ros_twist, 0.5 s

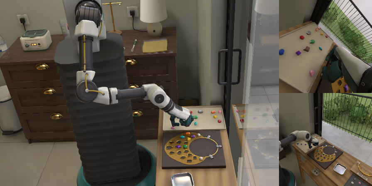R 372 -418 31, 0 -1 -100, 100 -8 0, 11, tips 17 28 106, 17 66 108, 6 43 74, -10 41 65, -22 39 60. Base. Camera 147 -1714 1086, 3 84 -54, 99 -10 -10

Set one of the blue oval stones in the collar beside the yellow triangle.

twist: {linear: {x: -0.031, y: 0.222, z: -0.015}, angular: {x: 0.00, y: 0.00, z: 0.46}}
gripper: {position: 0.012}
thumb: {thumb_x: 0.000, thumb_y: 0.000, thumb_z: 0.000}
index: {index_x: 0.000, index_y: 0.000, index_z: 0.000}
middle: {middle_x: 0.000, middle_y: 0.000, middle_z: 0.000}
ring: {ring_x: 0.000, ring_y: -0.001, ring_z: 0.002}
little: {little_x: 0.000, little_y: 0.000, little_z: 0.000}
cmd_vel: {linear: {x: 0.000, y: 0.000}, angular: {z: 0.000}}
